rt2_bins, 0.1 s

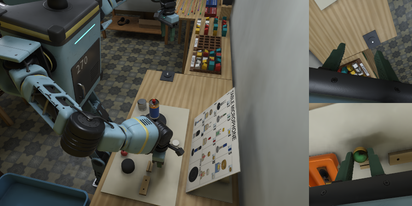R 482 -238 54, 0 -2 -100, 4 -100 2, 29. L 396 307 369, 1 0 -100, -78 63 -1, 60. Base. Camera 582 -687 889, -18 68 -71, 97 24 -2

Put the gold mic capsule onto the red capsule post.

0 124 142 139 128 128 126 207 128 128 128 128 128 128 115 128 128 128
